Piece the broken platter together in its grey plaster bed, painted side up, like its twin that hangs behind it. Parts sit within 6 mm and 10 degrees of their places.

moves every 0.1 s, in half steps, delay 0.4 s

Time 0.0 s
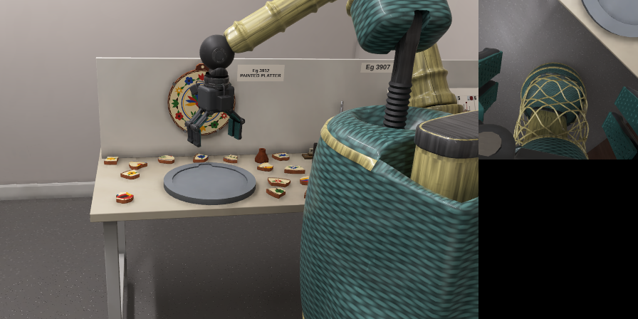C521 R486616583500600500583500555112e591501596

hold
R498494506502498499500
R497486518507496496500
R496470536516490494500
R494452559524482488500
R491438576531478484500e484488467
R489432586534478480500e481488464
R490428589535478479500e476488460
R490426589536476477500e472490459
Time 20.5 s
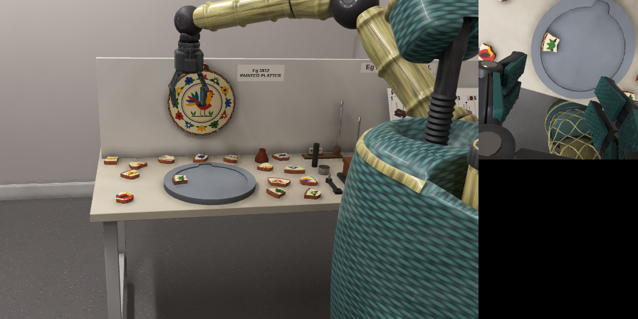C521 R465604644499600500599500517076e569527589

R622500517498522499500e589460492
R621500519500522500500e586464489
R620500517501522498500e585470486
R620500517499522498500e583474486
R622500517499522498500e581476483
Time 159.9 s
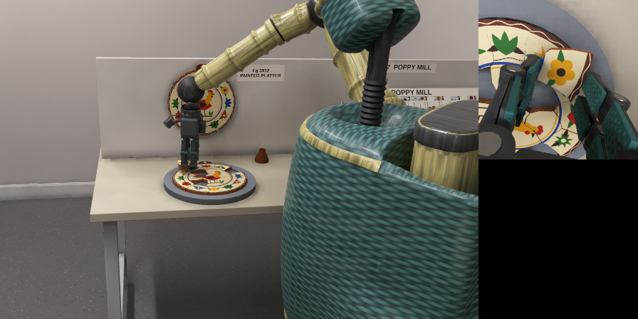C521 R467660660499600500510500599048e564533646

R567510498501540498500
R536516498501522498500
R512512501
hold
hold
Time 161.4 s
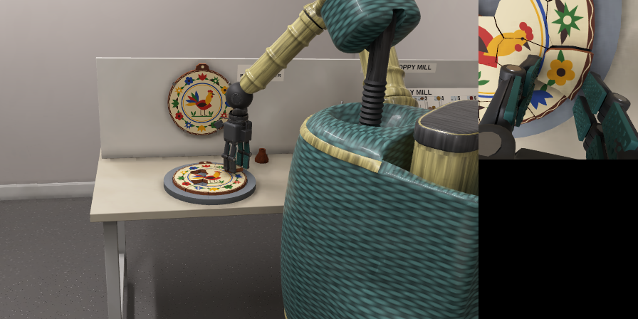C521 R502663660500600500572500569048e581518637

hold
hold
R500500500500500500510
R500500500500500500506
hold
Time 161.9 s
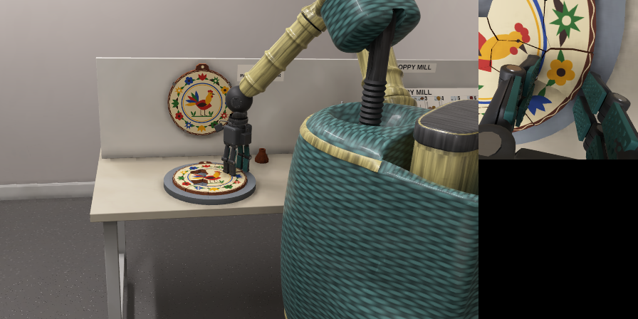C521 R502666660500600500573500569048e580519638

hold
R499494498
R501484498
R500470500
R500454500
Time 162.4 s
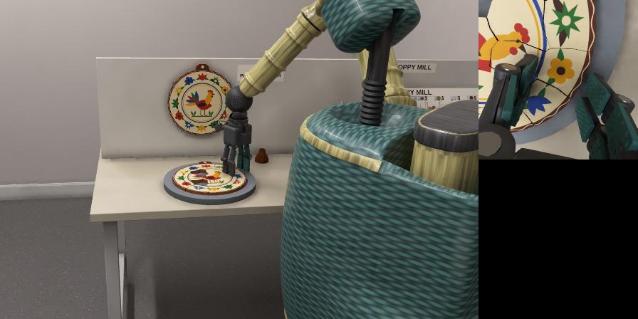C521 R502666660500600500573500569054e580519638

R500452500
R501464498
R498480499
R498494499
hold
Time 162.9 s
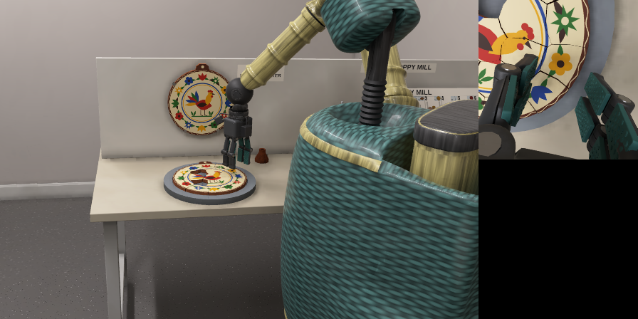C521 R502658660500600500572500569054e583517635

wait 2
R500498500
R500492500e505496504
R500486500e505488504
R500478500e501480502
R501472498e500472500
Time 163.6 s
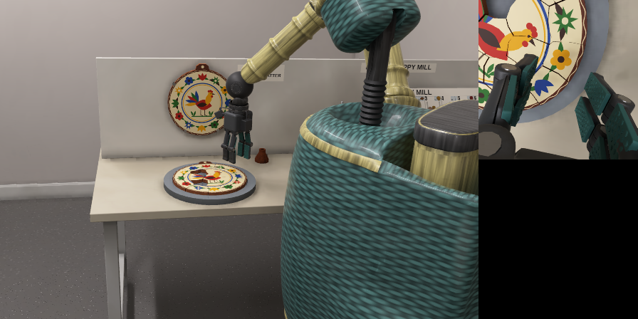C521 R502654660500600500573500569054e586515634

R501466498e498464499
R500460500e500460500
R498452499e502458499
R498450499e505456497
R500452500e503456497
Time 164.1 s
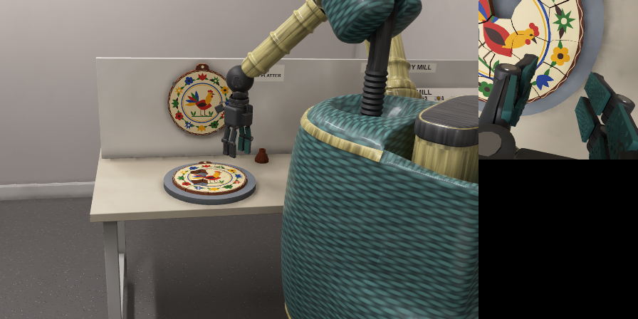C521 R502649660500600500573500569054e587511634

R501458498e500460500
R501460498e500460500
R500458500e500460500
R498460499e500460500
R498460499e500460500
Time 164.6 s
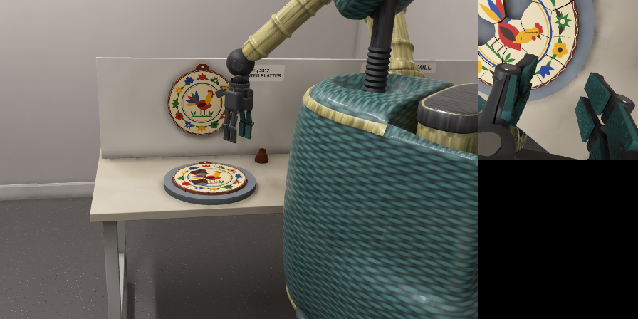C521 R502636660500600500573500569054e587499634

R500462500e500460500
R500460500e500460500
R501460498e500460500
R501460498e500460500
R500458500e500460500
